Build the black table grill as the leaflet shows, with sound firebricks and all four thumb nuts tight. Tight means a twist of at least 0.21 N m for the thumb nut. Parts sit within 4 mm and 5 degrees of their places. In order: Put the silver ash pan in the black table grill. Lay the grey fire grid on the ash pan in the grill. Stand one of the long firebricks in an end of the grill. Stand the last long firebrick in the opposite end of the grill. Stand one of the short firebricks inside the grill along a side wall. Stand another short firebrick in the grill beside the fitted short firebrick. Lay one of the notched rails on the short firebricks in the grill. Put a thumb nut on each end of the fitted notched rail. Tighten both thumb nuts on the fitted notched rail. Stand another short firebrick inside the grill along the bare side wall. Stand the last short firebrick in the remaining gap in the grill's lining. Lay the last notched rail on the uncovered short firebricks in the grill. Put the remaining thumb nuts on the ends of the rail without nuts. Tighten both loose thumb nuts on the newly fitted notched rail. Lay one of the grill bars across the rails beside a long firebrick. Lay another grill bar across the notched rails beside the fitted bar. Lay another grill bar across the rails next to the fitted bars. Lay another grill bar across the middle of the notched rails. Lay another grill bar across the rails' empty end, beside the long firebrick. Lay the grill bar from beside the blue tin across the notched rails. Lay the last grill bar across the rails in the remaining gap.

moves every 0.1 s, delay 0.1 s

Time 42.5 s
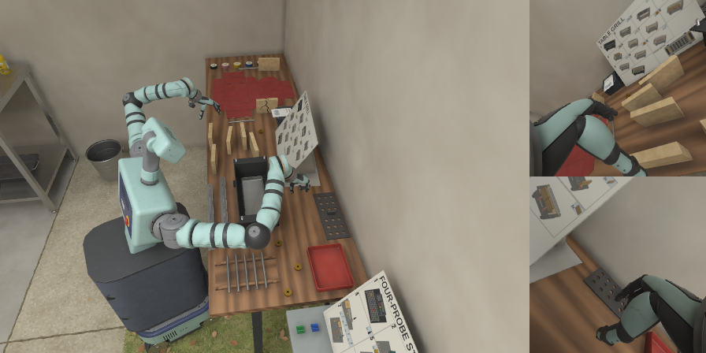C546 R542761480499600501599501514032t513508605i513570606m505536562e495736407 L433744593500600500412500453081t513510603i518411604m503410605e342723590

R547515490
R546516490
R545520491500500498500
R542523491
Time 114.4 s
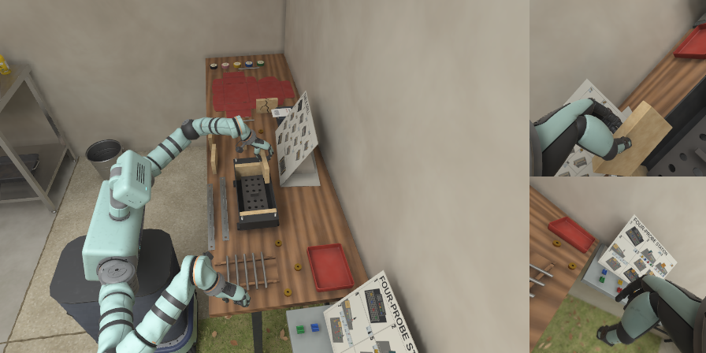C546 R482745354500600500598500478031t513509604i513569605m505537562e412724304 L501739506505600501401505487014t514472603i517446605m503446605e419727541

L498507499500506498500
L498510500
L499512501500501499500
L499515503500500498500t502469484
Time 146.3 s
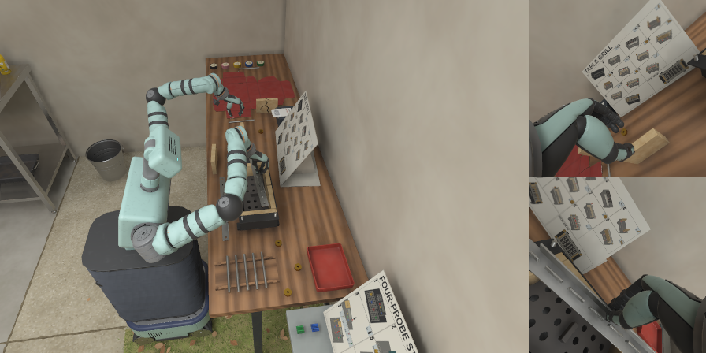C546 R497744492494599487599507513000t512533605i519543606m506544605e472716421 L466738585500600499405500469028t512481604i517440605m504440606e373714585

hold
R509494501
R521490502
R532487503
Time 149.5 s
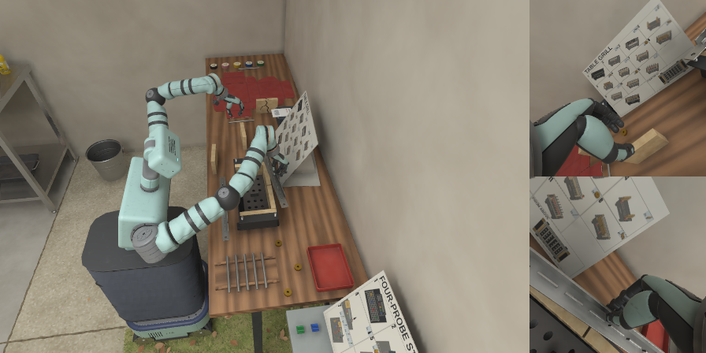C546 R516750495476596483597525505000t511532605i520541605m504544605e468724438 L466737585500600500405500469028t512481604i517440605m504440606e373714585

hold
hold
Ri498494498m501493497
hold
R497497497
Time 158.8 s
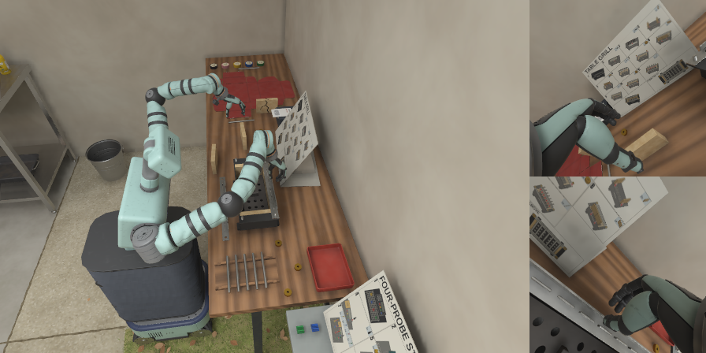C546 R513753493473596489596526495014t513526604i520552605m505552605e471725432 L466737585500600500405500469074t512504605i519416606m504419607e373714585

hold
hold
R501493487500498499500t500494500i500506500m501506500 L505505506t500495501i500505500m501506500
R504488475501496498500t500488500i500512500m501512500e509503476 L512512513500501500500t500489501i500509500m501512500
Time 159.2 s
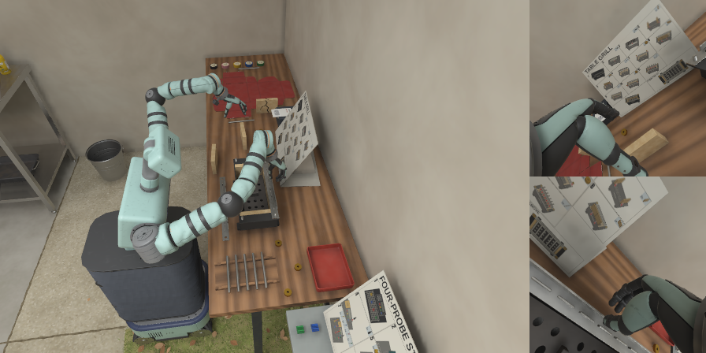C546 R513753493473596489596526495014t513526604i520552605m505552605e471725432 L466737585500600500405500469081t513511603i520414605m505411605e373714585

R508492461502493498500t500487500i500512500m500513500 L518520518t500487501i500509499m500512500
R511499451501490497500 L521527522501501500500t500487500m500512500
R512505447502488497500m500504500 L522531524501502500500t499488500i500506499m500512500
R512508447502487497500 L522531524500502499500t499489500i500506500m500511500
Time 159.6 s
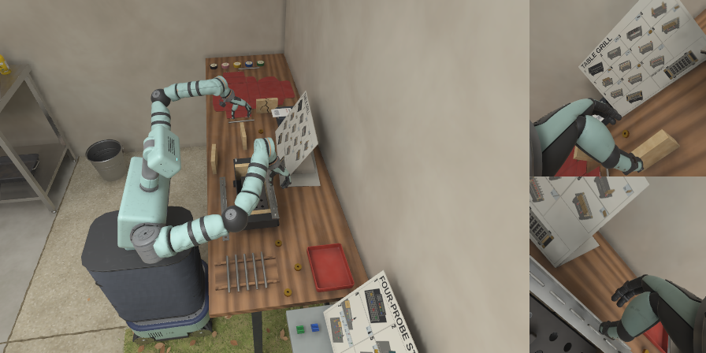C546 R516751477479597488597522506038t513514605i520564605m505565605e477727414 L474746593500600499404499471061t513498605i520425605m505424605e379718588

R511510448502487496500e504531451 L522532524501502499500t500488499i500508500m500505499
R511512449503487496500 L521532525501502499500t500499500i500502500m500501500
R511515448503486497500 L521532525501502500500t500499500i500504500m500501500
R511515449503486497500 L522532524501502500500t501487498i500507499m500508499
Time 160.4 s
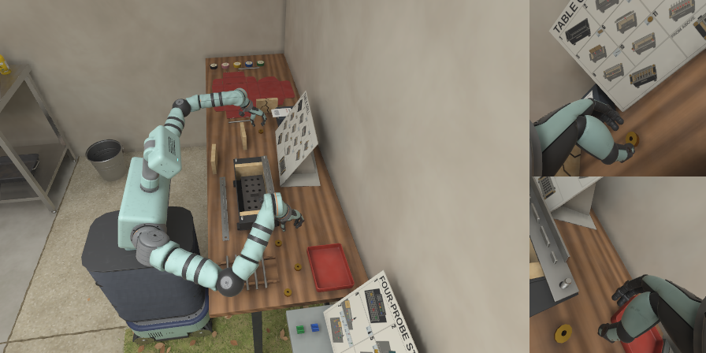C546 R528764433494600493588509546040t513513605i520565605m506566605e473753372 L494776615499600499403499477033t513482604i520435605m505437605e399736594

R510524453504488498500 L503511505
R509527456503489498500 L500502500
R506528468502490498500 L499498499
R504526481502493499500
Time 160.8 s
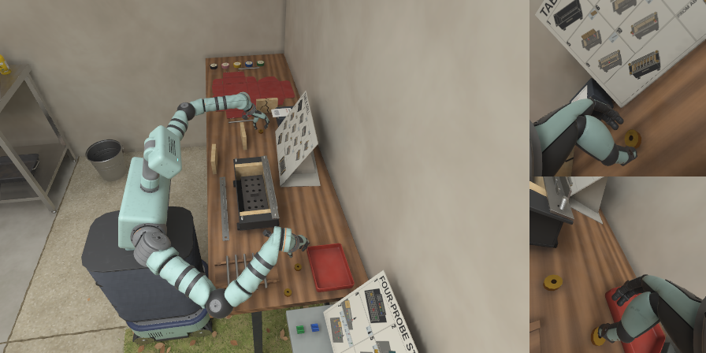C546 R533775413499600498578502562040t513513605i520565605m506566605e464765360 L496783618500600499402499478039t513487605i520435605m505435605e403740594

R502515492501496499500
hold
hold
R498498499
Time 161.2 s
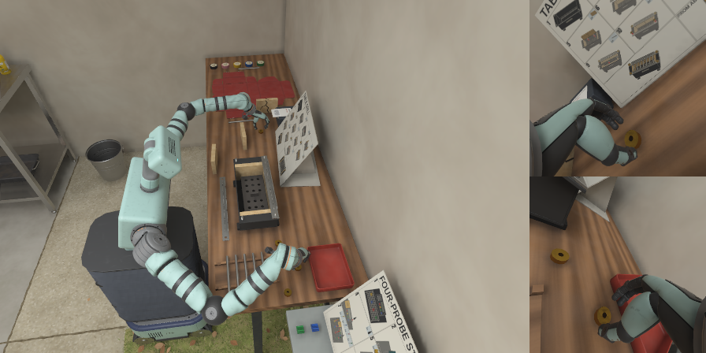C546 R535782408500600500573500568040t513513605i520565605m506566605e461771358 L496783618500600500402500478040t513487605i520434605m505435605e403740594

R499500499 L499499499
R499505499 L499504499
R499510499t500503500i500498500m500497500 L499510499t500498500i500502500m500502500
R499513499t500505500m500498500 L499513499t500495500
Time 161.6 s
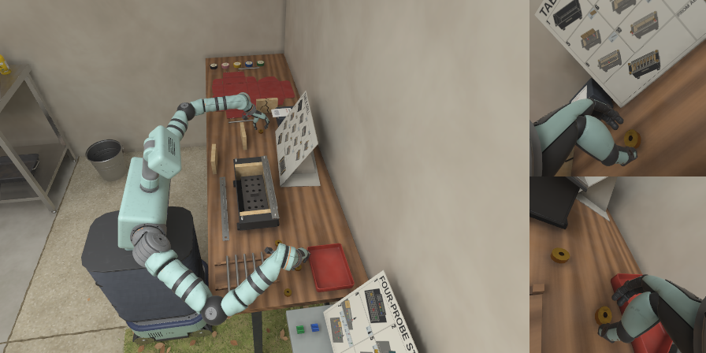C546 R534784408500600500573500568040t513513605i520565605m506566605e461771358 L496784618500600500402500478040t513487605i520434605m505435605e403740594

R499512499t500502500 L500512499t500498500
R499506500t500504500m500499500 L499506499t500496500i500501500m500502500
Rt500499500 L499501499t500501500m500501500
hold
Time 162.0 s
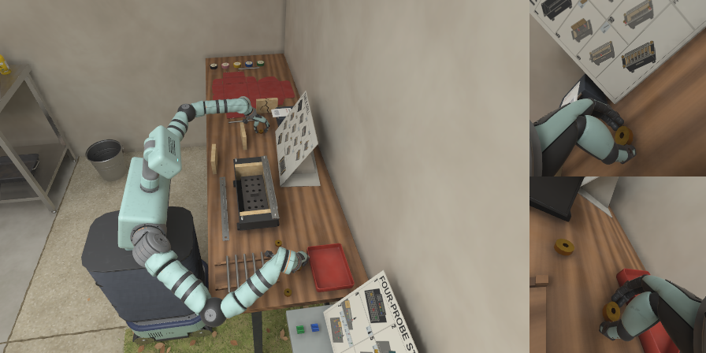C546 R535789408500600500573500568035t513516605i520564605m506564605e460774358 L497789618500600500402500478035t513484605i520436605m505437605e403742594

R499499499t499502500i500498500m500497500 Lt500498500i500502500m500503500
Rt500508500i500492500m500492500 Lt500491500i500508500m500508500
Rt500511500i500488500m500489500 Lt500489500i500511500m500511500
Rt500504499i500498500m500498499 Lt500497499i500501500m500502499
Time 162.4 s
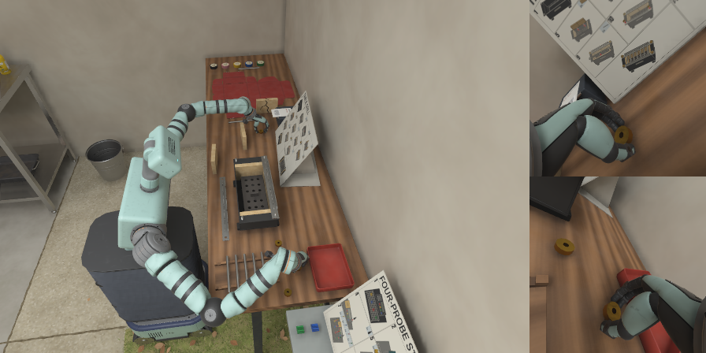C546 R535789408500600500573500568027t513520605i520559605m506559605e460774358 L497789618500600500402500478026t513480605i520441605m505442605e403742594

Rt500507498i499498499m500497499 Lt500493498i500502499m500503498
Rt501511497i499497499m500497498 Lt501489497i499503499m500504498
Rt501510498
Ri500495499m500495499 Lt500491498m500505499
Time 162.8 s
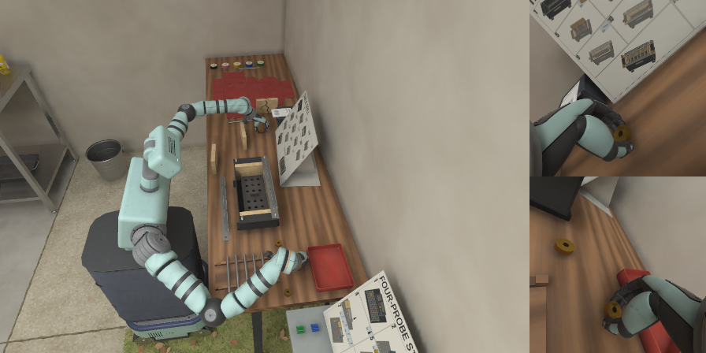C546 R535789408500600500573500568021t513524604i520558605m506557605e460774358 L497789618500600500402500478021t513477604i520443605m505443605e403742594

Ri499494499 Lt500491498i500505499m500507498
Rt501509498i499493499m499494499
hold
hold
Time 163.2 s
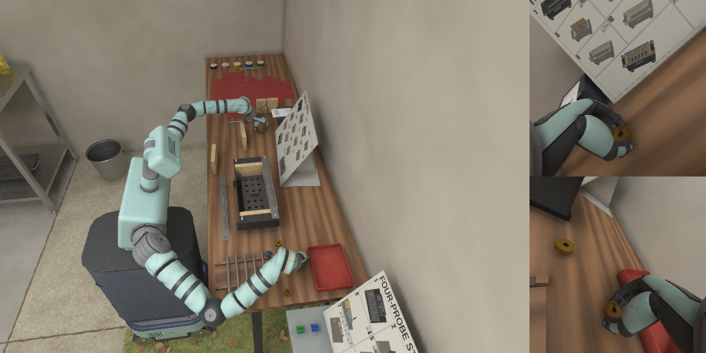C546 R535789408500600500573500568020t513523604i520557606m505556605e460774358 L497789618500600500402500478021t513477604i520443605m506444605e403742594

hold
hold
R499499500
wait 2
R495487507500496500500e506498507 L499489489501497500500
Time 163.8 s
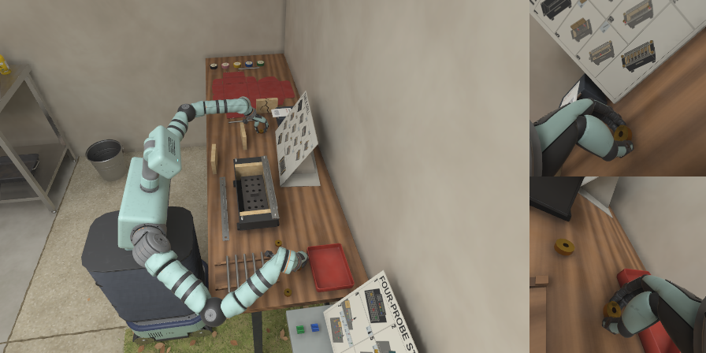C546 R535789408500600500573500568020t513523604i520556606m505555605e460774358 L497789618500600500402500478021t513477604i520444605m506444605e403742594

R491475516500492500500 L500480478501493500500
R486467524500489500500 L500476466500489500500
R482463531500487500500 L501475457499485500500
R481460535501485500500t500510497m500496498 L502474453500482500500
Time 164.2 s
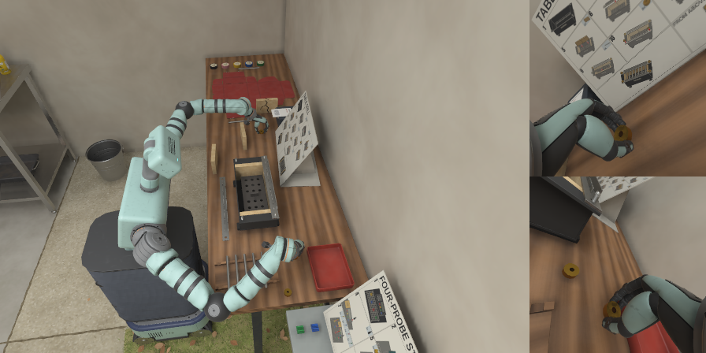C546 R530778416500600499564500577020t513523604i520556606m505555605e463770361 L497782607500600500406500465021t513477604i520444605m506444605e401738594

R482460535501483501500 L502474452500481500500
R482461535500482501500 L502474453499480500500
R481461536500483500500 L502474453499480500500
R479464538501484500500 L502474453500480500500
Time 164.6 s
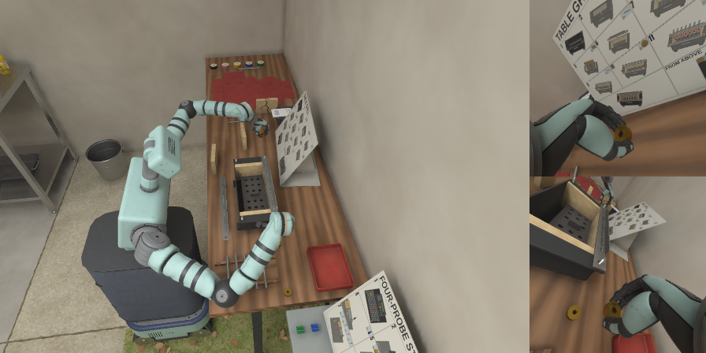C546 R522762432500600499542501591020t512523604i520556606m505555605e470760368 L499771586500600500420500439021t513477604i520444605m506444605e406736593

R479470538501484500500e514484529 L502474452500480501500
R482486531500487500500e511495526 L502474451500480501500
R487502523501490500500e505501513 L502475451500481501500e541480475
R493505512501494500500e503506510 L503476449500481501500e538471469
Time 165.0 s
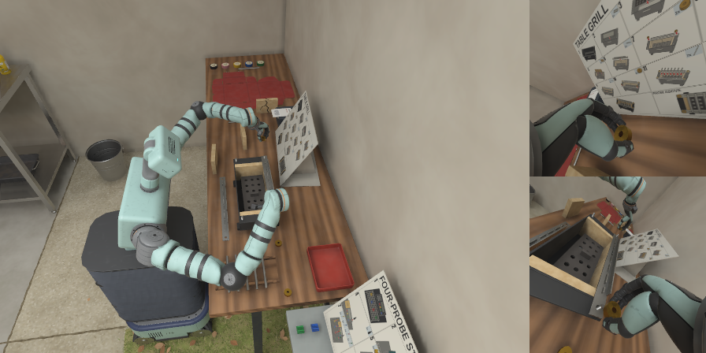C546 R514753448500600499522501598020t512523604i520556606m505555605e476753379 L500760566500600500442500418021t513477604i520444605m506444605e421733587

L502477448500480500500e534462463
L502481448500481500500e528454457
L501486450500483500500e523455453
L500497460500485500500e517466458
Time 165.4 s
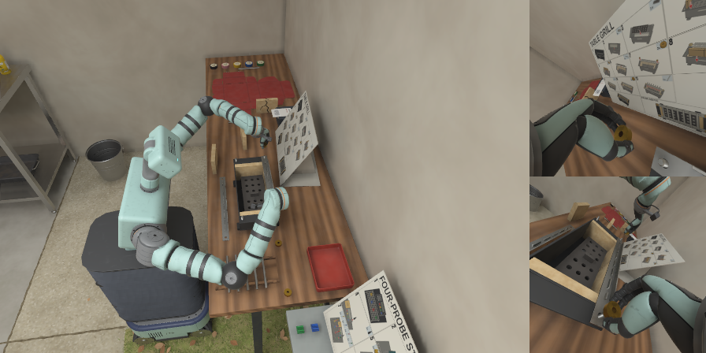C546 R513754450500600500518500598020t512523604i520556606m505555605e476754381 L501752544500600500468500405021t513477604i520444605m506444605e435716572

L500506472499488500500e513479467
L499506486499494500500e508491482
R498498501 L499501497
hold
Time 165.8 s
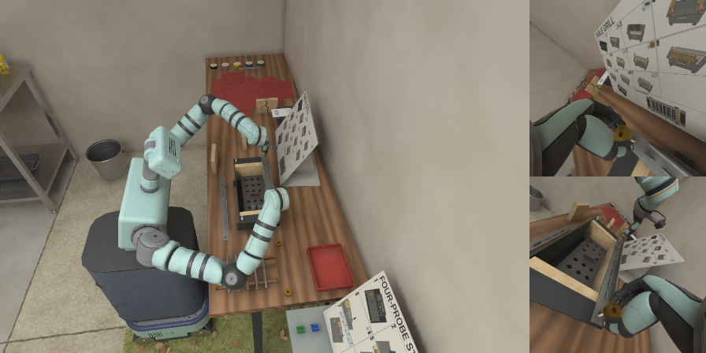C546 R514754449500600500518500598020t512523604i520556606m505555605e476754381 L502754533500600500482500402021t513477604i520444605m506444605e440705558

hold
hold
hold
R498501499t501512497i499493498 L498500499t501487497i499505499
R498503498t501513496m500495498 L497502499t501487496e502500497
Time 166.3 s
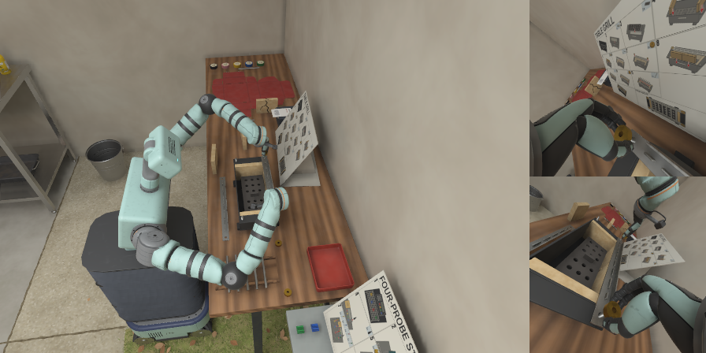C546 R513754450500600500518500598020t512523604i520556606m505555605e476754381 L502754533500600500482500402021t513477604i520444605m506444605e440705558

R498503498t501514496i499492497m500494498 L498503499t501486496i499506498m499508497e502499496
R499502499 L499502500i499507498e502499496
R499502500 L499501500e502499497
R499503500 L498502500e502500497
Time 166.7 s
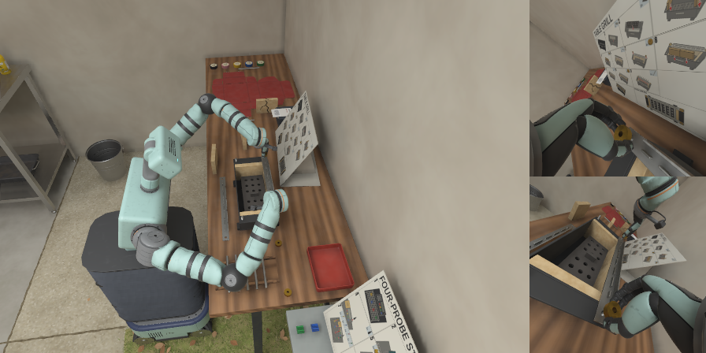C546 R513756449500600500518500598020t512523604i520556605m505555605e476755380 L502756533500600500482500402020t514476604i520444605m505444605e439704557

R499503500
hold
hold
hold
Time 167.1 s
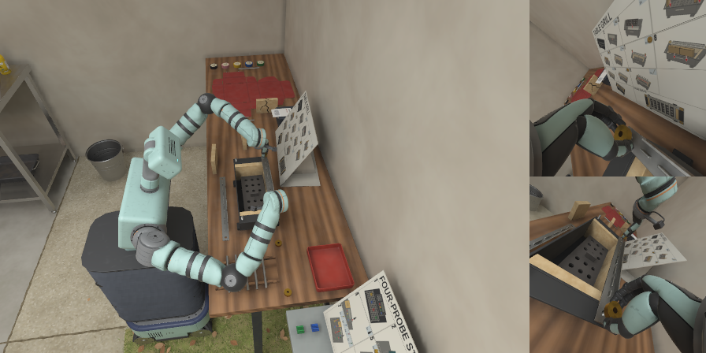C546 R513756449500600500519500598019t512523604i520556605m505555605e476756380 L502757533500600500482500402020t514476604i520444605m505444605e439704557

hold
R499500500
R499499500
R500499500
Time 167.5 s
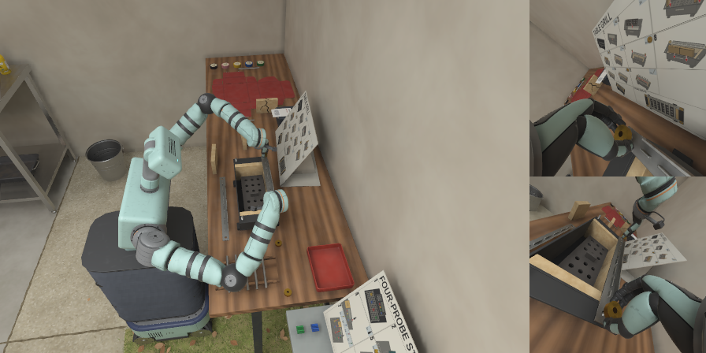C546 R513756449500600500518500598019t512523604i520556605m505555605e476756380 L502757533500600500482500402020t514476604i520444605m505444605e439704557

hold
hold
R499498501
R498498501
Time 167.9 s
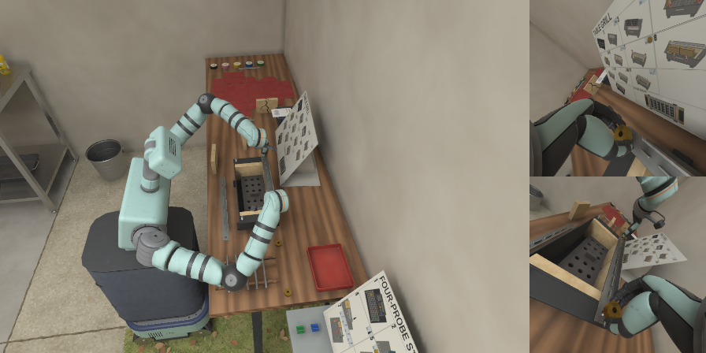C546 R513757449500600500518500598020t512523604i520556605m505555605e476756380 L502757533500600500482500402020t514476604i520444605m505444605e439703557

R497498500 Lt499486496
R497498499
R497498498
R498498498
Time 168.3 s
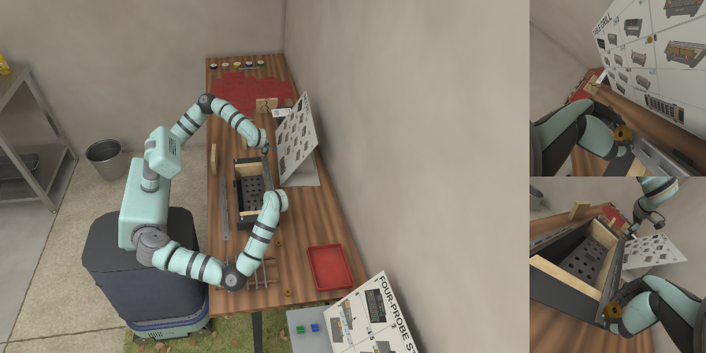C546 R513756449500600500519500598020t512523604i520556605m505555605e476756380 L502757533500600500482500402020t513476604i520444605m505444605e439703557

R499498498
R500498498
hold
R499500499
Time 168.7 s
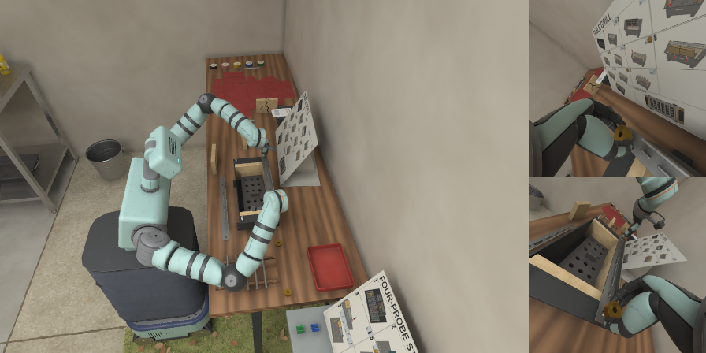C546 R513756449500600500518500598019t512524604i520557605m505555605e476756379 L502757533500600500482500402020t513476604i520444605m505444605e439703557

R499501500
hold
hold
hold
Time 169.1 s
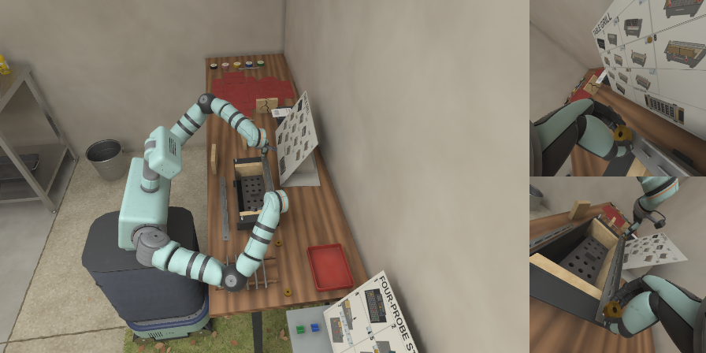C546 R513757449500600500518500598019t512524604i520557605m505555605e476756380 L502757533500600500482500402020t513476604i520444605m505444605e439703557

R499501499t502515496i499490497m500493497 L499500500t500485495i499507498m500509497
R499502499 L499502499e503500497
R499502499m500492497 L498502499t500484495e502497495
R499502499 L498501499e502498495
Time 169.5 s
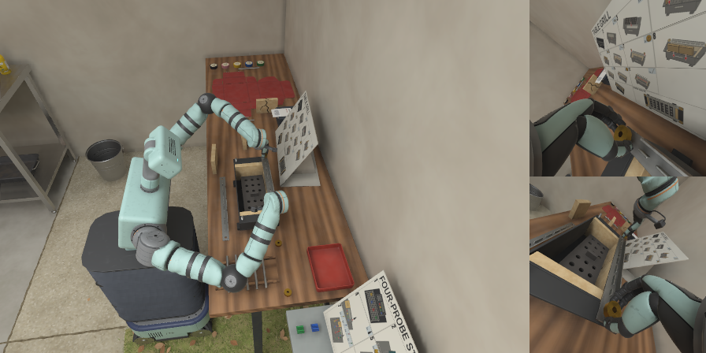C546 R513758449500600500519500598019t512524604i520556605m505555605e476757379 L502758533500600500482500402020t513476604i520444605m505444605e439703557

R499500500 L499500500e502500496
R498498500500502500500t502511497i498492498m500495498 L499498501500502500500t500488497i499506499m500507498e501500498
R498498500500510500500t501504499i499497499m500498499 L499498500500510500500t500496499i500502499m500502499e499505508
R498498500500522500500t500501500i500499500m500499500 L498498500500522500500t500499500i500501500m500501500
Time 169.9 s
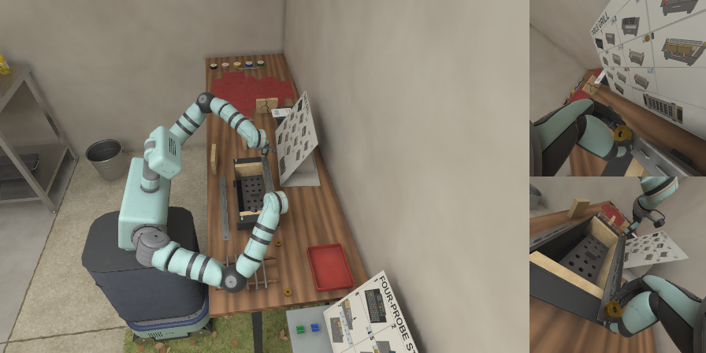C546 R513758449500600500522500598019t512524604i520557605m505555605e476757379 L502758533500600500478500402020t513477604i520444605m506444605e438702556

R498499500500536500500t500501500i500499500m500499500e496495489 L498499500500536500500i500501500m500501500
R499498500500547500500i500499500 L499499500499547500500i500501500m500501500
R499498500500551500500e499478493 L499499500499551500500
R498498500500552499500 L498499501500552500500
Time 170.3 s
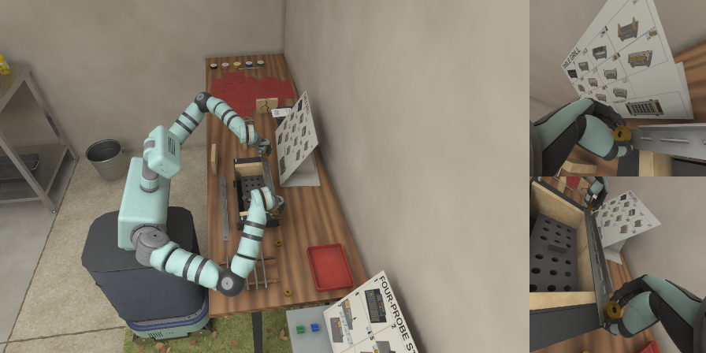C546 R513758449499600500572501569022t511522605i520557605m505556605e474753375 L502758533499600500428499431022t514478605i521443605m505443606e433709569

R498498500500552499500t502503500 L499499501500552500500m500502499
R499498501500552500500t502504499 L499498501499552500500t499497499
R499498501500552500500m500498499 L499498501499553500500m500503499e483518517
R499498500500552500500t503505499i500498500m500498499 L499499500498553500500
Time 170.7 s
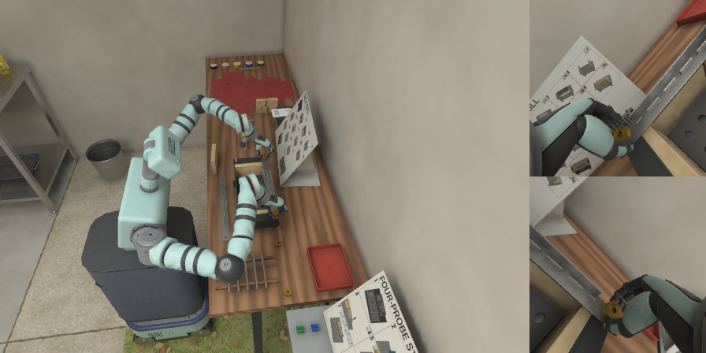C546 R513759449499600500600501497022t511522605i520557605m505556605e475736378 L501758533499600501400499503022t514477605i521443605m505443606e423721582

R499498501500552500500t503506499m500498499 L499498500498552500500t498496499i499502499
R499498501499551499500t503503499i500502500m500502500e487444547 L500498500499551500500t498500499i499498499m500499499
R500497499499543499500t504501499i500505500m500504500e482449545 L500498500499543499500t498502499i499496499m500498499
R500496499500531499500i500505499m500505500e483464537 L500498499498531500500t498503499i500496500m500497499
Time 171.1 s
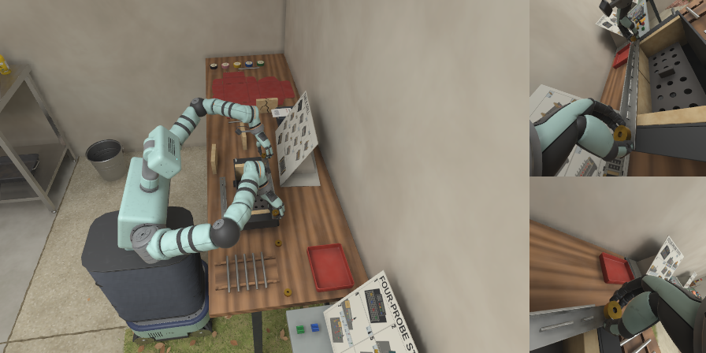C546 R513759450500600499570500429023t511521604i521557605m505556605e471713394 L501758534500600501431499572023t514478604i520443604m505442605e422727584

R500497499501508500500t504501499i500502500m500503500e492485515 L500498498499508500500i500497501
R500498499501484500500i500499500 L500498498500483500500t500502500i500499500m500498500
R498498498500464500500 L498498497500464501500t501502501i500501501
R498498498500451501500e512534455 L497498497500451500500i500501500m500500501
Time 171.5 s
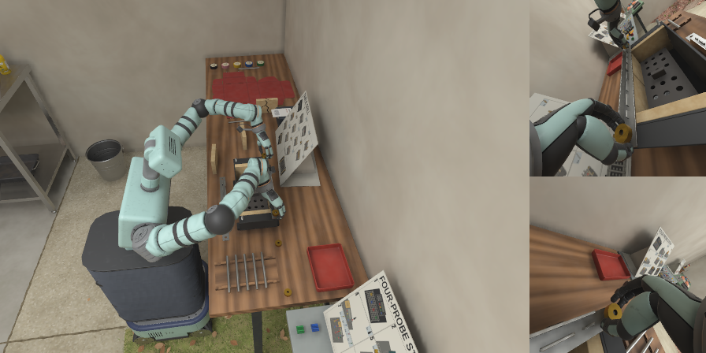C546 R513759450500600500565500424027t514520604i521561605m505560605e467704399 L502759534500600500435500576028t512480603i520439605m505440605e424728584

R498499498501446501500t499502500 L498498498500446500500
R499499498501445500500t498501500 L500498498500446500500
R500499499500445500500 L500498499501446500500
R500499499501445500500t497500500 L500498499501445499500e523478477
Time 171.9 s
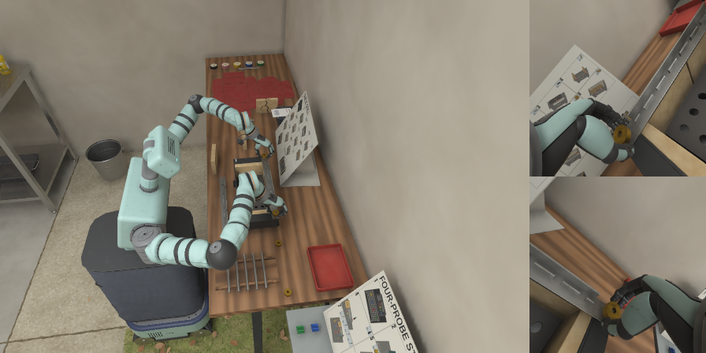C546 R513758450499600499600501502026t515521604i521559605m505560605e470719379 L501759533499600499400499498030t513482604i520440605m505440606e421722583

R499499499501445500500 L500498499501445499500
R499499499501445500500 L499498499501445500500
R500499499501445501500 L499498500501446501500
R500498500501448501500t500501501i499498501m500498501 L499498500502448501500t500498500i500502500m500503500
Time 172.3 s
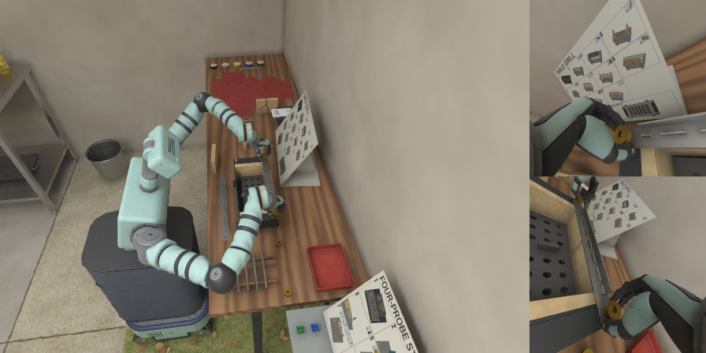C546 R513758449500600499566501575026t512521604i521559605m505560605e469733368 L502759533500600498434499424029t513482604i520440605m505440606e431712572

R499498501502460500500t501500500i499500500m501500500 L499497500502460500500t500495500i500504500m500505500
R499498501501477500500t501505499i499497499m500498499 L498496500501477500500
R498498500500499500500t501511497i499494498m500495498 L497497500501499501500t500498500i499500500m500502499
R497498501500518500500t501514496i499492498m499494498 L498498500501518501500t500494498i499501499m500504498
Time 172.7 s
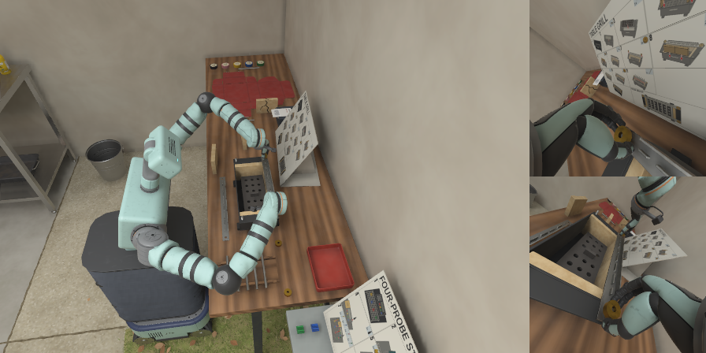C546 R514758449500600500523500597024t513522604i520559605m505558605e472740370 L502758533500600500477500403024t513479605i520443605m505442606e438702557

R498498501500535500500t501510498i500494499m500496499 L498499500500535500500t500490497i499504499m500505497
R499498500500547500500t502512497i499494499m500495499 L498499500499547500500
R498498500500552499500t503513497i499493499e498478504 L498499501499552500500t500490498i500506499m500507498
R499498501500552499500 L499499500500552500500t500489498i500507499m500508498
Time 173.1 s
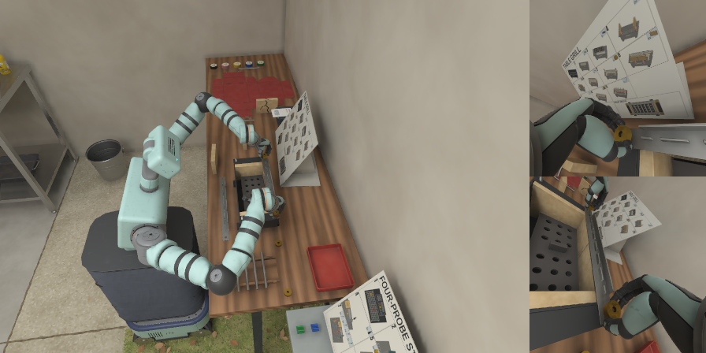C546 R513758449499600499572501569021t512523604i520558605m505557604e469734367 L502758533499600500428499431021t514476604i520442605m505443605e433710569

R500498500501552500500t503514496i499492498m500494498 L499498500500552500500t500488496i499508498m500509497
R500498500500553500500t503515496 L499498500499553500500t500487496e479520522
R499498500499553500500 L499499500499553500500
R500498500499552499500 L499499500499552500500
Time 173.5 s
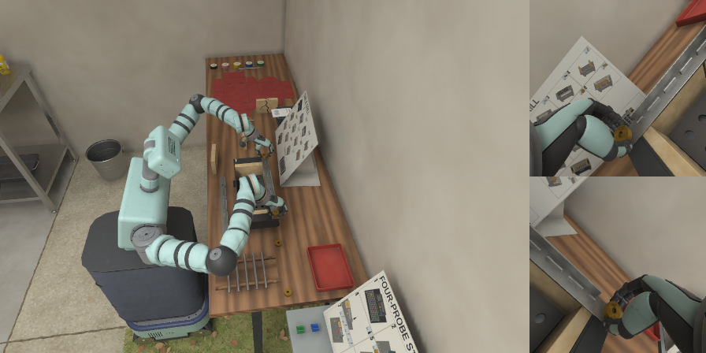C546 R513759449499600500600501496021t512523604i520556605m506556604e470722375 L502758534499600501400499504020t514476604i520443605m505443605e423721582

R500498499499552499500 L499498499499552500500
R500497499499551499500t503512497i499496499m500496499 L500498499499551500500t500491498i499505499m500506498
R500497499499543500500t501504499i500499500m500499500e489471549 L500498499498543500500t500497499i500502499m500502499
R500497499499532500500t501500500i500501500m500501500e486475542 L499498499498532500500t500501500i500499500m500499500
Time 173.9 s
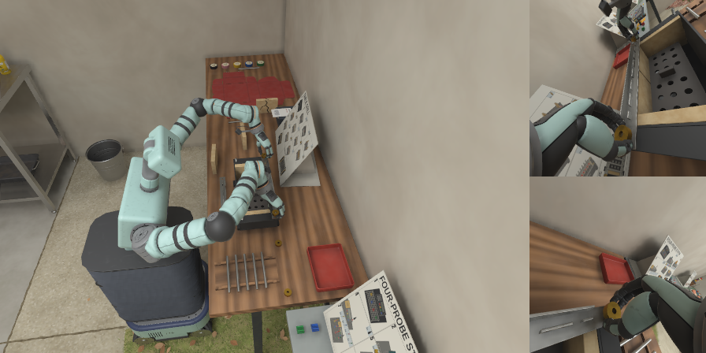C546 R513759450500600500570500428021t511522604i520556605m506556604e468706395 L502758534500600501431499572021t514476604i520443605m505443605e422727584

R500497498500518499500t501499500i500502500m500502500 L499498498499518500500t499501500i500499500m500499500
R499497499500506499500t501499500i500503500m500502500 Lt499502500i500498500m500498500
Rt501499500m500502500 Lt499502500m500498500
hold
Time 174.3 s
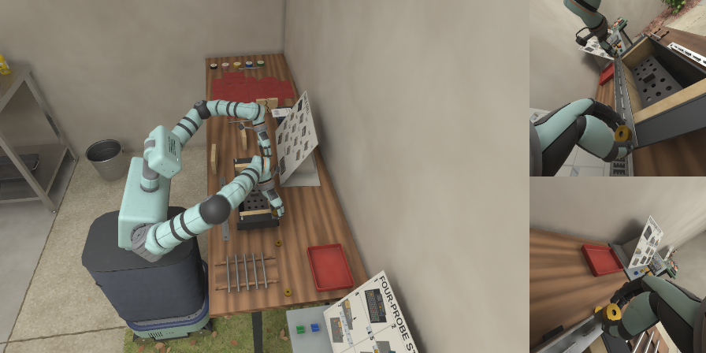C546 R513758450501600500551500414026t512519604i520558605m506558605e464699406 L502758534501600500449501586025t514478604i520441605m505441605e426730583

R499499499500498501500 L499499499500499500500i500501500
R499499499500490501500 L499499499501490500500i500501500
R499499499500478500500 L499498499501477501500t500501500
R498499498500463500500 L498497499500463501500t500502500i500499500
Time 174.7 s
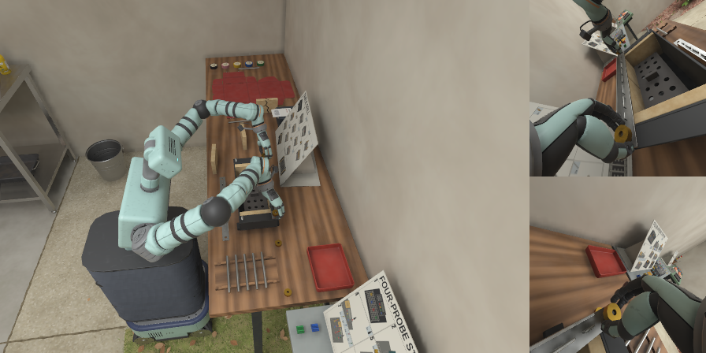C546 R513758450500600500561500421027t512519604i520559605m506559605e464700404 L502759534500600500439500579027t514479604i520441605m505440605e425729584

R498499498501451500500t500499500m500501500 L498498498500452500500
R499499498501447500500 L499498498500447499500t499501500e496483496
R499499498501446500500i500501500 L499498498500446499500t499501500
R499499499501445501500 L499498499501445500500
